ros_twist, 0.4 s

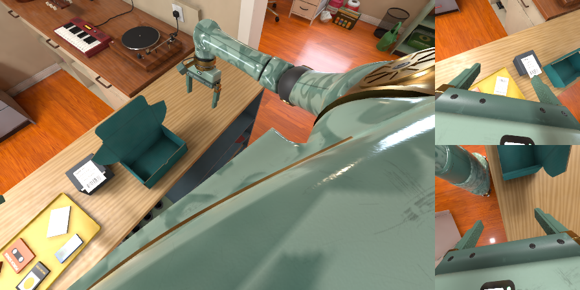R 474 -310 1087, -5 22 -97, 98 21 0, 110. L 524 370 1133, 59 -30 -75, -46 -89 0, 110. Base. Head -40 62. Camera 64 -41 1616, 36 -30 -88, -64 -77 0

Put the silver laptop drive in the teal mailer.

right_twist: {linear: {x: 0.000, y: 0.000, z: 0.000}, angular: {x: 0.00, y: 0.00, z: 0.00}}
right_gripper: {position: 0.110}
left_twist: {linear: {x: 0.001, y: -0.002, z: -0.098}, angular: {x: 0.00, y: 0.00, z: 0.00}}
left_gripper: {position: 0.110}
cmd_vel: {linear: {x: 0.000, y: 0.000}, angular: {z: 0.000}}
head: {pan: 0.00, tilt: 0.00}
